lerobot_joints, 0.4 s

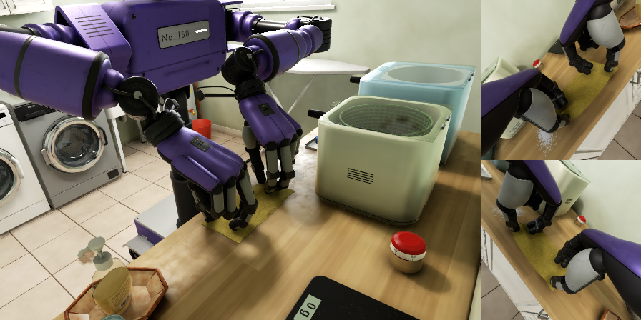R joints -40 115 30 122 69 -35 44, 689 -445 28, 0 -1 -100, 94 34 0, 42, tips 26 48 218, 41 116 219, 11 116 219, -17 70 116, -38 68 104. L joints 92 -3 -93 91 51 -78 79, 688 -252 26, 1 -1 -100, -94 34 -1, 28, tips 27 -55 217, 41 -110 219, 11 -109 218, -17 -72 104, -38 -71 94. Torso joints 414. Camera 1149 -890 515, -58 67 -47, 78 62 -7
{"right_j1.pos": -40.0, "right_j2.pos": 115.1, "right_j3.pos": 29.9, "right_j4.pos": 121.9, "right_j5.pos": 69.4, "right_j6.pos": -35.5, "right_j7.pos": 43.6, "right_grip.pos": 25, "right_thumb_x.pos": 26.4, "right_thumb_y.pos": 47.6, "right_thumb_z.pos": 217.9, "right_index_x.pos": 41.3, "right_index_y.pos": 116.1, "right_index_z.pos": 219.2, "right_middle_x.pos": 11.1, "right_middle_y.pos": 116.3, "right_middle_z.pos": 219.3, "right_ring_x.pos": -17.3, "right_ring_y.pos": 70.2, "right_ring_z.pos": 115.9, "right_little_x.pos": -37.7, "right_little_y.pos": 68.1, "right_little_z.pos": 104.1, "left_j1.pos": 91.9, "left_j2.pos": -3.4, "left_j3.pos": -92.7, "left_j4.pos": 90.6, "left_j5.pos": 50.5, "left_j6.pos": -78.3, "left_j7.pos": 79.2, "left_grip.pos": 17, "left_thumb_x.pos": 26.6, "left_thumb_y.pos": -55.1, "left_thumb_z.pos": 216.8, "left_index_x.pos": 41.2, "left_index_y.pos": -109.6, "left_index_z.pos": 218.6, "left_middle_x.pos": 10.8, "left_middle_y.pos": -109.2, "left_middle_z.pos": 218.3, "left_ring_x.pos": -17.2, "left_ring_y.pos": -72.2, "left_ring_z.pos": 103.6, "left_little_x.pos": -37.8, "left_little_y.pos": -70.9, "left_little_z.pos": 94.4, "t1.pos": 413.5}

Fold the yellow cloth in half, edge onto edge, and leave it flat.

{"right_j1.pos": -40.3, "right_j2.pos": 114.9, "right_j3.pos": 29.9, "right_j4.pos": 121.9, "right_j5.pos": 68.9, "right_j6.pos": -35.2, "right_j7.pos": 44.0, "right_grip.pos": 26, "right_thumb_x.pos": 27.6, "right_thumb_y.pos": 46.4, "right_thumb_z.pos": 218.1, "right_index_x.pos": 42.2, "right_index_y.pos": 116.1, "right_index_z.pos": 220.2, "right_middle_x.pos": 11.1, "right_middle_y.pos": 115.3, "right_middle_z.pos": 219.3, "right_ring_x.pos": -17.4, "right_ring_y.pos": 69.8, "right_ring_z.pos": 115.5, "right_little_x.pos": -36.7, "right_little_y.pos": 68.2, "right_little_z.pos": 103.8, "left_j1.pos": 91.9, "left_j2.pos": -3.5, "left_j3.pos": -92.7, "left_j4.pos": 90.6, "left_j5.pos": 50.7, "left_j6.pos": -78.5, "left_j7.pos": 79.1, "left_grip.pos": 28, "left_thumb_x.pos": 26.6, "left_thumb_y.pos": -44.4, "left_thumb_z.pos": 218.1, "left_index_x.pos": 41.1, "left_index_y.pos": -119.2, "left_index_z.pos": 219.9, "left_middle_x.pos": 10.8, "left_middle_y.pos": -119.2, "left_middle_z.pos": 219.4, "left_ring_x.pos": -17.1, "left_ring_y.pos": -70.5, "left_ring_z.pos": 114.0, "left_little_x.pos": -37.7, "left_little_y.pos": -69.3, "left_little_z.pos": 98.7, "t1.pos": 413.1}
